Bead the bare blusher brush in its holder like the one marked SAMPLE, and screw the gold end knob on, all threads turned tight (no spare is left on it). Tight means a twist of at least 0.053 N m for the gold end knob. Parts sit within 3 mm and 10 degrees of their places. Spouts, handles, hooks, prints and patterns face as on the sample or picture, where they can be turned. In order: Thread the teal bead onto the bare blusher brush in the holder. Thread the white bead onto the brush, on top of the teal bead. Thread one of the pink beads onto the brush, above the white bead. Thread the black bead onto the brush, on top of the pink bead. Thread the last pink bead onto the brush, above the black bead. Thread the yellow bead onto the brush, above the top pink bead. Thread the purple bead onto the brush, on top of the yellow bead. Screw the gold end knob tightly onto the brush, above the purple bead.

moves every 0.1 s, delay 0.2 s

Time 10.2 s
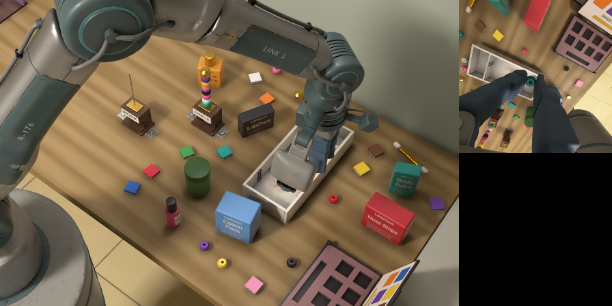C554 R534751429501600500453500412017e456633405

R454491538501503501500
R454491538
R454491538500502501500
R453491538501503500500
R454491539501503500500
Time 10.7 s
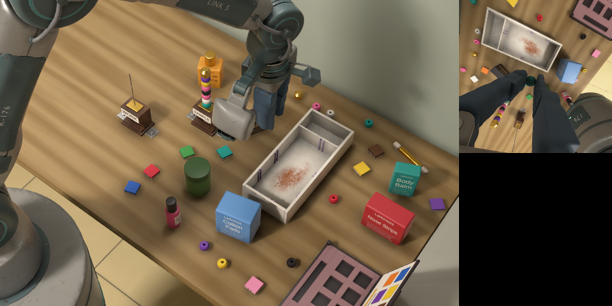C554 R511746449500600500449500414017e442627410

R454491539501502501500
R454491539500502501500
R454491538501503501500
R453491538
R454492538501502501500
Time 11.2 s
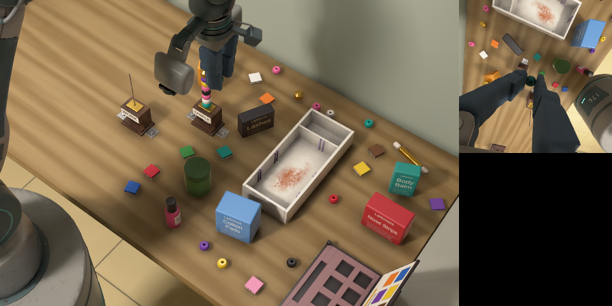C554 R488741469501600499445500417017e430624414

R454493539501502501500
R454495539501502501500
R457500536
R463506531501501501500
R474511522501501501500
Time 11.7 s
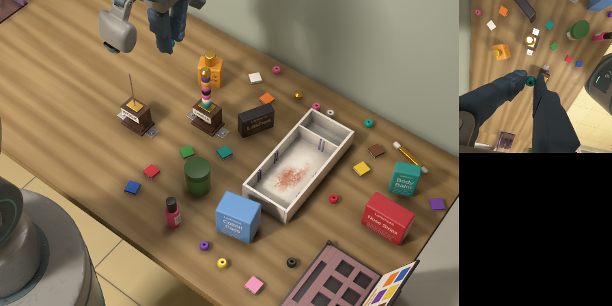C554 R465738488501600500441500419017e422624420

R487514511
R496511503
R500505499
hold
R500499499
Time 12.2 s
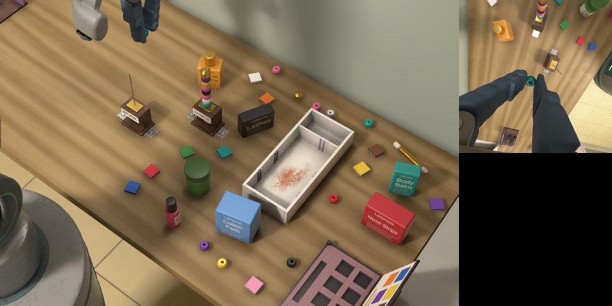C554 R456744496500600500441500420017e421626426

hold
hold
hold
R501499498
hold
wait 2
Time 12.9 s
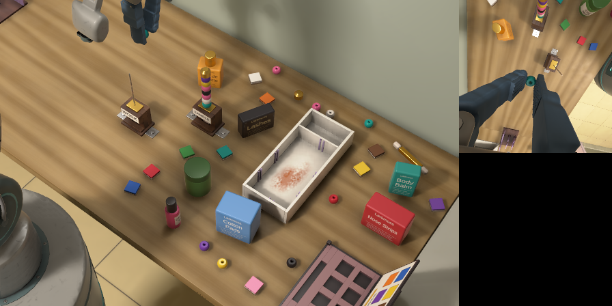C554 R456744496500600500441500420017e421626426

R498500495
R495501490
R490503483
R485504476
R483505472
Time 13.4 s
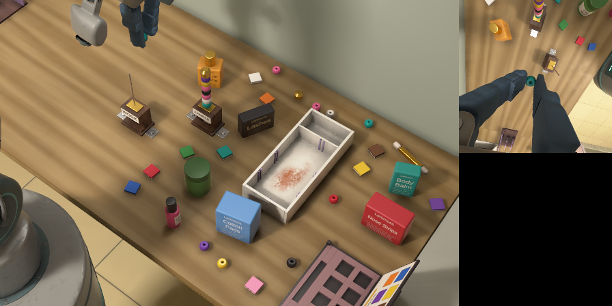C554 R455745493500600500441500420017e420624423

R484505472
R488504479
R493502487
R497501493499500500500
hold
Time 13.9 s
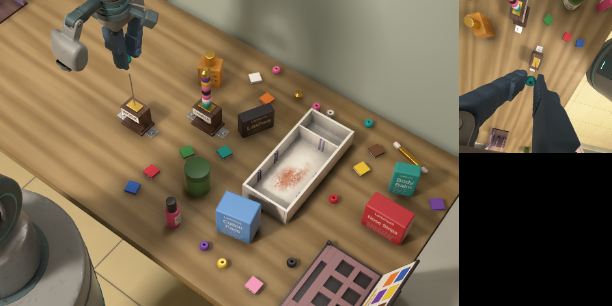C554 R448748482500600501441500420017e416621416

hold
hold
R502503498
R503507497
R503509497
R502508497
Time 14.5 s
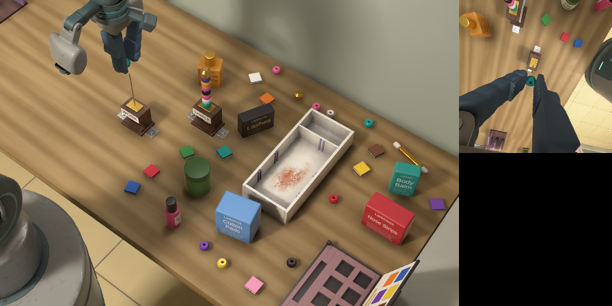C554 R448750481500600500441500420017e417622417

R501507498
R500506499
R499506499
R499508499
R500512499
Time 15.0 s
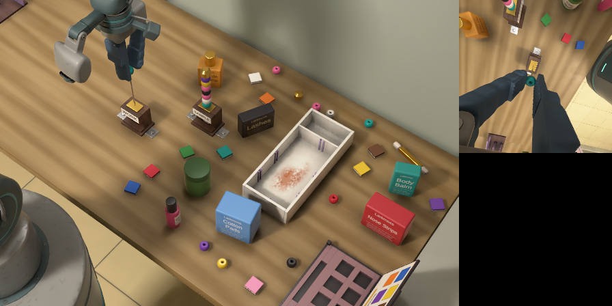C554 R449754481500600500441500420017e418623420

R500517499
R500524499
R500529499
R500532499
R499531499
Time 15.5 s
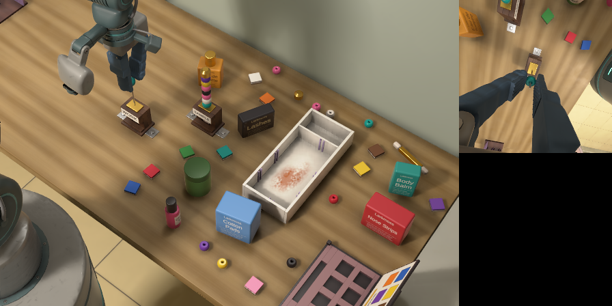C554 R449765481500600500441500420017e422626427

R499527499
R500521499
R500511499
hold
hold
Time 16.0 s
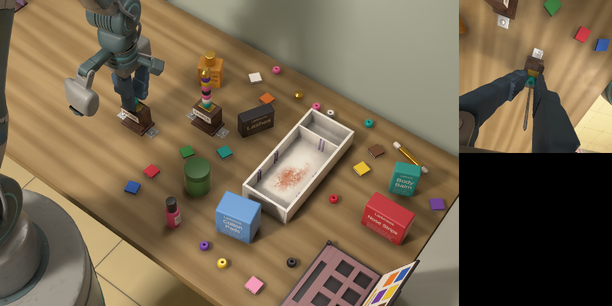C554 R449777481500600500441500420017e426632435

hold
R500499499
R500499499500500500515
hold
hold
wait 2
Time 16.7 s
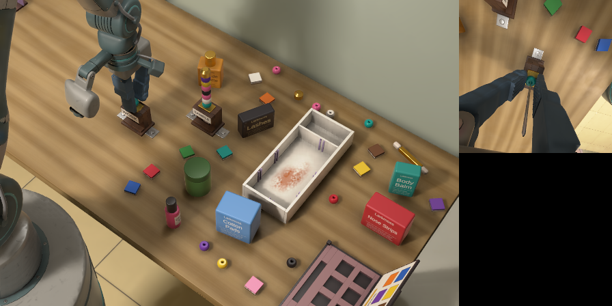C554 R449777481500600500440500420027e426632435

hold
R499496498
R499491497
R499480497
R499467498
R499454499
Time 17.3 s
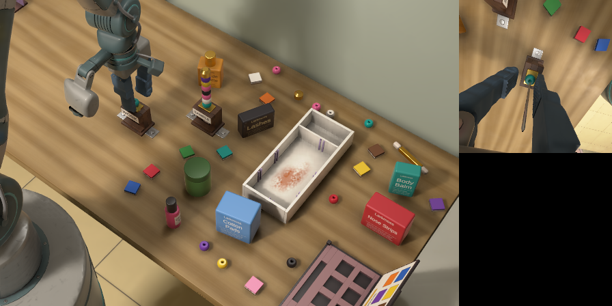C554 R449775480500600500441500420032e425630433

R499446499
R502442499
R505442499
R517451499
R535467500
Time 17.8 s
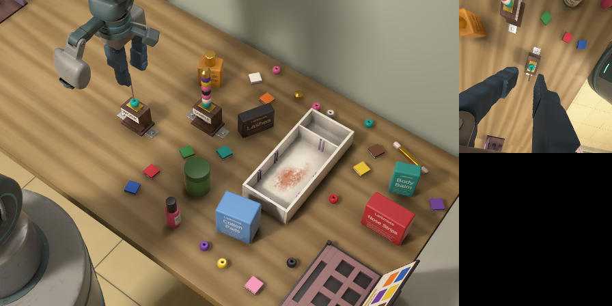C554 R449750480500600500441500420032e417621415

R551485501
R558498502
R559506502
R558509501
R558510501
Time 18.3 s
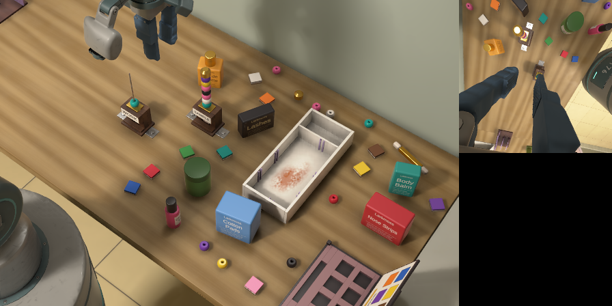C554 R470739481499600500441499419032e425623417

R558509501
R559509501
R559510502
R558510502
R557510502
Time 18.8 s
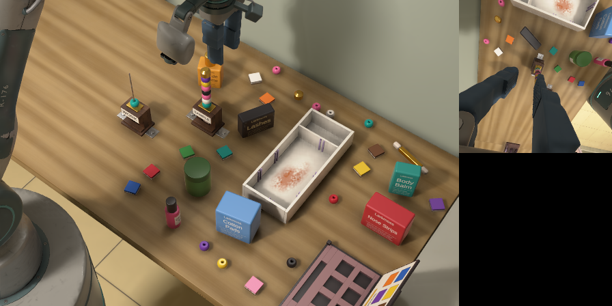C554 R500744482499600500441499419032e443633425

R557509502
R558510502
R557512502
R555517502
R549526502
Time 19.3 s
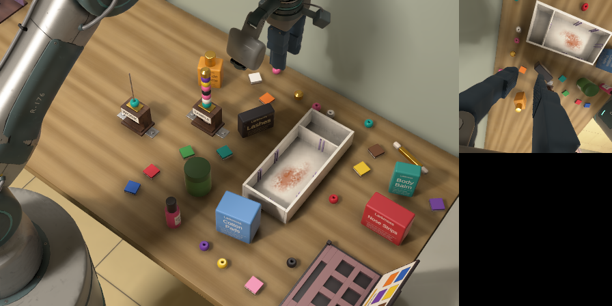C554 R530749483499600500441499419032e462649430

R540538501
R527547501
R516554501
R506548501
R500535501
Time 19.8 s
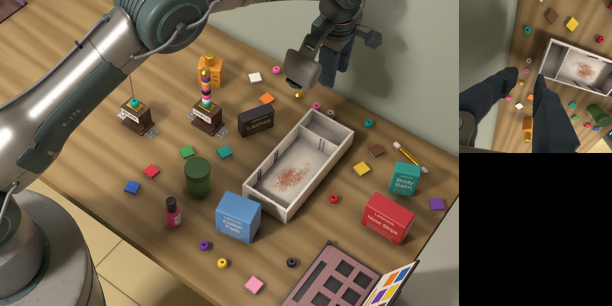C554 R551767483499600500441499419032e477670435

R499518500
R498509500
R498505500
hold
hold
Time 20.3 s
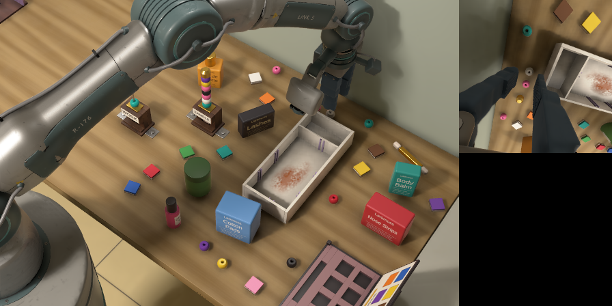C554 R552781483500600500441500420032e479676436

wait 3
R498498500
hold
hold
R498498500
hold
hold
R499505500
R499512500
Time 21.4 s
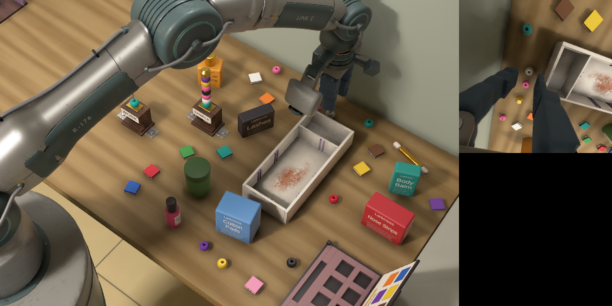C554 R551781484500600500441500420032e479676436

R499519501
R500521501
R500520502
R501515502
R500508502
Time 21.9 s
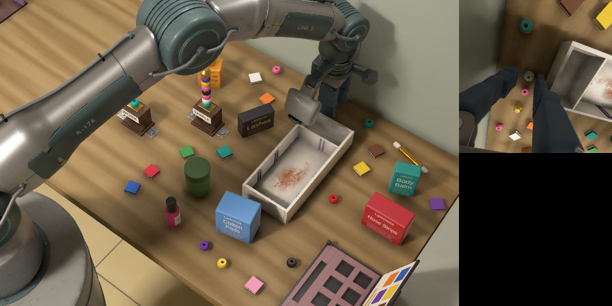C554 R552791484500600500441500420032e481682438

R499503500
hold
hold
hold
R498499500500501500482
hold
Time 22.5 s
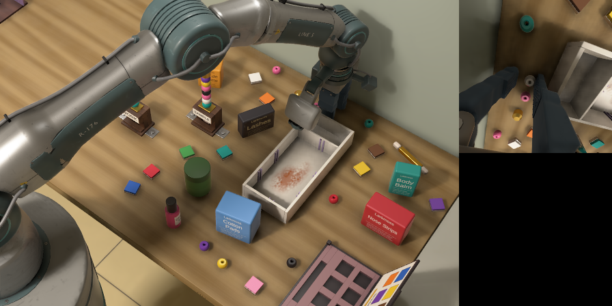C554 R552793485500600500441500420032e482684438

hold
hold
R499498500500499499495
R499493499
R499485499500500500500
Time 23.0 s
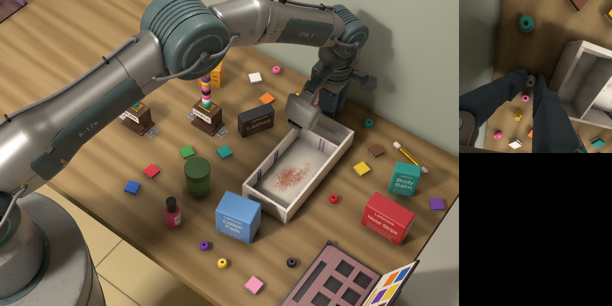C554 R552793485500600500440500420017e481684438

R498472499
R497460500
R493450500500501500500
R489445500500502500500
R481445499500504500500
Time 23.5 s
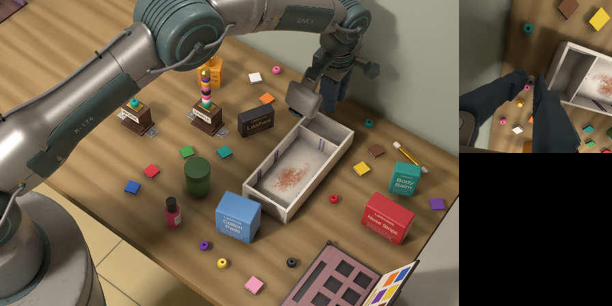C554 R551779485500600500440500420017e478674436

R473449499499506500500
R464455499499508501500
R457461499500510501500
R450470499500511501500
R446477499500511500500
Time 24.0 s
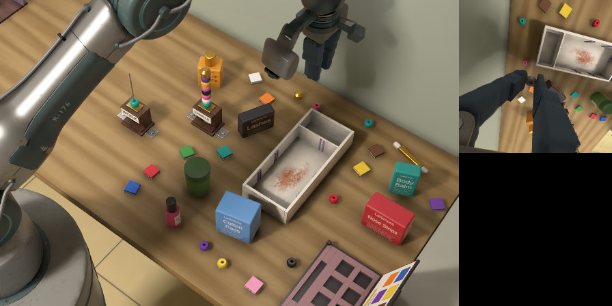C554 R537754484500600500431500428017e465653432

R444483500500512501500
R443486499500512501500
R442489499500513501500
R442490499500513501500
R442490499500513501500
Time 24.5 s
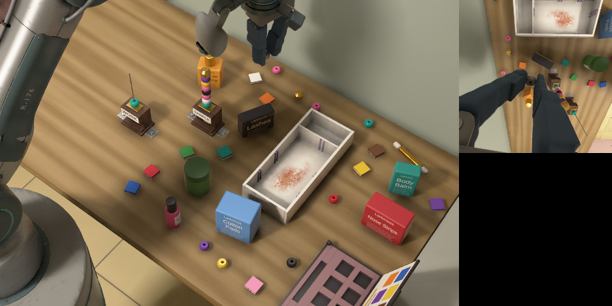C554 R509746484501600500417501444017e447636427

R443490498500513501500
R443490498500512501500
R443490499500512501500
R442490499500512501500
R442492499500511501500
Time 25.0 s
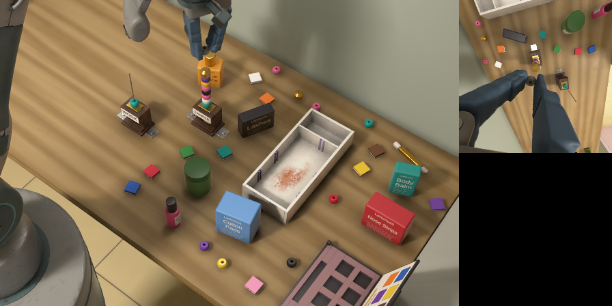C554 R480741484501600500406501465017e429626421

R442495499500510501500
R444500499500509501500
R454510499501507501500
R467519499501506501500
R483520499
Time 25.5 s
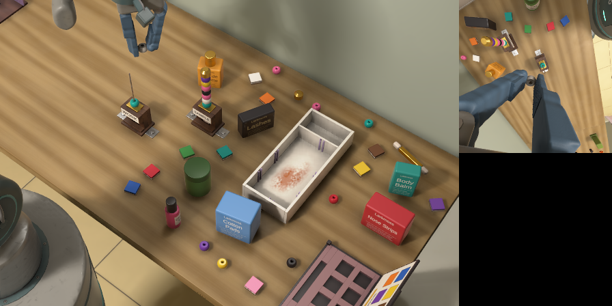C554 R452741484501600500402501482017e416621415

R494516499500502501500
R499508499
hold
hold
hold
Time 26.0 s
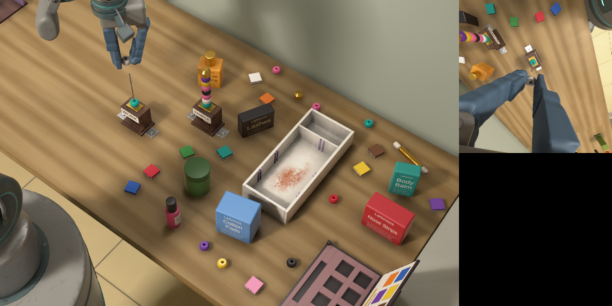C554 R447748484500600500401500486017e417622418

hold
R501499499
hold
R501499498
hold
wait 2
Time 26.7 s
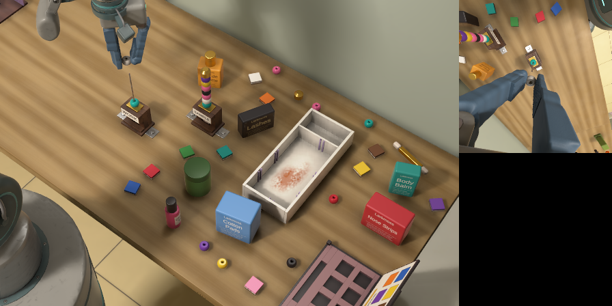C554 R448748484500600500401500485017e417622418

R501503497
R501507494
R501510494
R501509496
R500507498
R500506499
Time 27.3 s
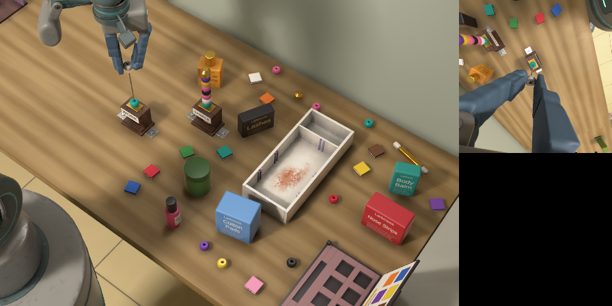C554 R448751482500600500401500486017e418622419

R499506499
R500507499
R500511499
R500515499
R500521499
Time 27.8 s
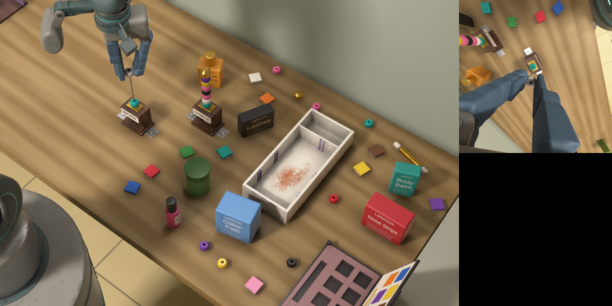C554 R448755482500600500401500485017e419624422

R499524499
R500526499
R500526499
R500523499
R499518499
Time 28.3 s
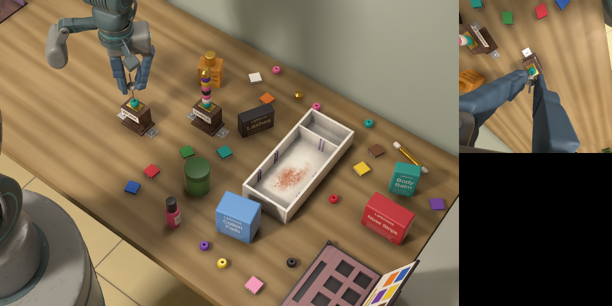C554 R448768482500600500401500486017e423628431

R499509499
hold
hold
hold
R500499499
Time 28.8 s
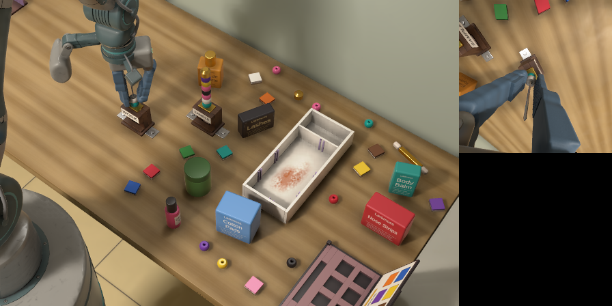C554 R448774482500600500401500486017e425631434

R500499499500500500515
hold
hold
hold
hold
hold
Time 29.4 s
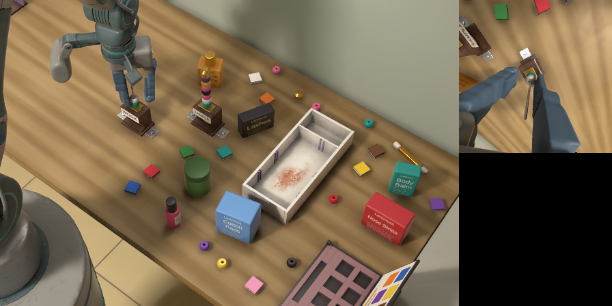C554 R448774482500600500401500486032e425631434

R500496499
R498491498
R498480498
R498467498
R500455499
R500447499
R505444499
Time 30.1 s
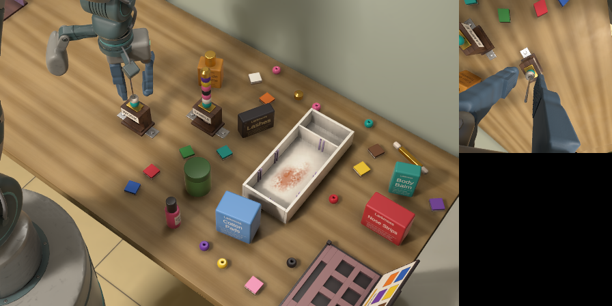C554 R447765482500600500401500485032e420625425

R513446501
R528459502
R543476504
R555491504
R558498505
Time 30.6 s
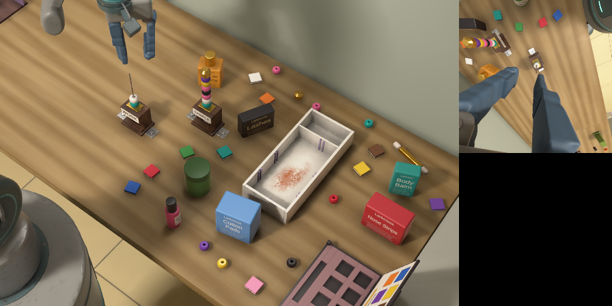C554 R455740483500600500401500485032e419621415

R558502504
R558505505
R558507505
R558508505
R557507505
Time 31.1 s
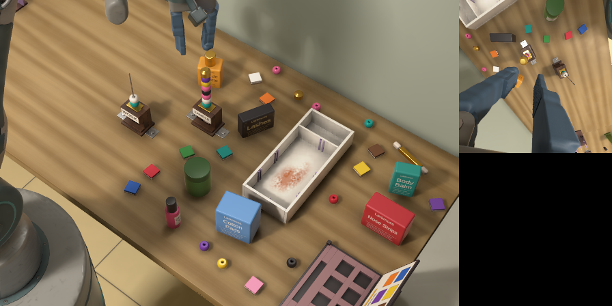C554 R484740486499600500401499485032e434628423

R557507505
R557508505
R557511505
R555516505
R552523505
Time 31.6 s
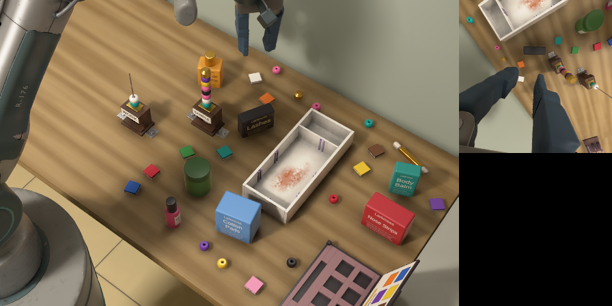C554 R514745488499600500401499485032e452642431

R546531504
R539539504
R530546503
R521552502
R513552502
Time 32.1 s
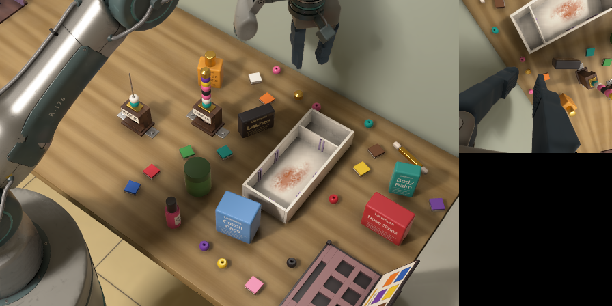C554 R538760490499600500401499485032e470662437

R505549502
R501538500
R499525500
R499512500
R498505500
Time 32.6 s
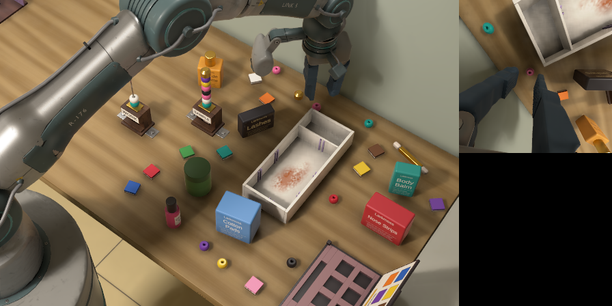C554 R544783491500600500401500485032e476675440

hold
hold
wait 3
R497498500
hold
hold
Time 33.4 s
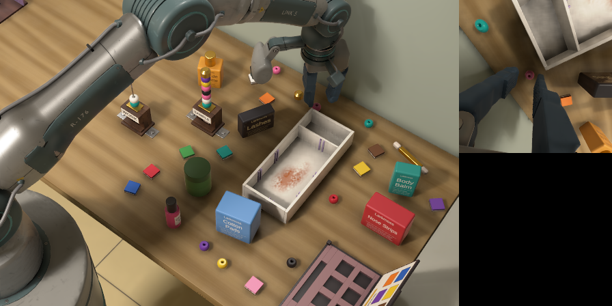C554 R544786491500600500401500485032e476676441

hold
R499503500
R499507500
R500512500
R501512500
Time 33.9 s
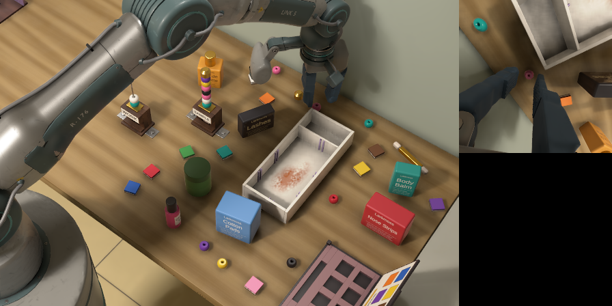C554 R543788491500600500401500485032e476676441

R501511500
R501508500
R501505500
R500502500
hold
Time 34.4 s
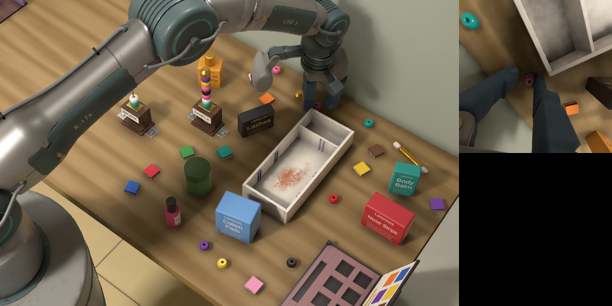C554 R544793491500600500401500485032e478681442

hold
R498500499500500500482
hold
hold
hold
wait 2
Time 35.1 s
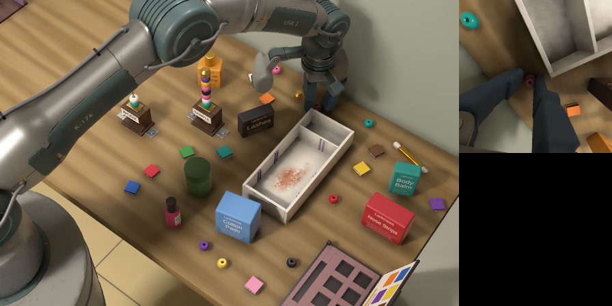C554 R544793491500600500401500485017e478681442

R499497500500500500496
R499491500
R498480499
R498467499
R498455499
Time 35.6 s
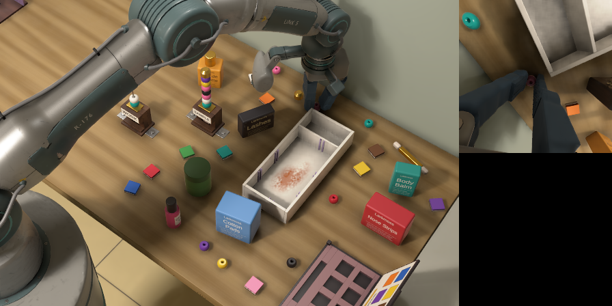C554 R544792491500600500401500485016e477679441

R496448499
R491445499
R485445499
R477448498
R469453497
